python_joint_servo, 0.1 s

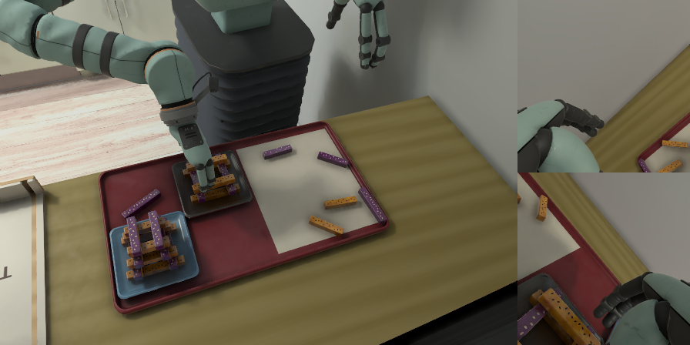R joints 51 83 -58 129 64 -74 93, 451 -279 929, 0 0 -100, 100 -1 0, 30, tips 13 18 105, 18 61 106, 4 61 105. L joints 120 34 -75 91 114 -108 118, 490 -50 1186, 0 0 -100, -100 0 0, 81, tips 13 10 103, 18 -89 104, 3 -89 105. Torso joints 259. Camera 858 -378 1497, -53 28 -80, 42 91 5
right.servo_j([0.893, 1.443, -1.005, 2.253, 1.122, -1.297, 1.619])
right.gripper.move(0.030)
right.move_thumb(0.013, 0.018, 0.105)
right.move_index(0.018, 0.061, 0.106)
right.move_middle(0.004, 0.061, 0.105)
left.servo_j([2.090, 0.593, -1.312, 1.587, 1.991, -1.877, 2.053])
left.gripper.move(0.081)
left.move_thumb(0.013, 0.010, 0.103)
left.move_index(0.018, -0.089, 0.104)
left.move_middle(0.003, -0.089, 0.105)
torso.move(0.259)

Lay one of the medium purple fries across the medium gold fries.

right.servo_j([0.805, 1.627, -0.983, 2.222, 1.138, -0.946, 1.258])
right.gripper.move(0.031)
right.move_index(0.018, 0.061, 0.105)
right.move_middle(0.004, 0.062, 0.105)
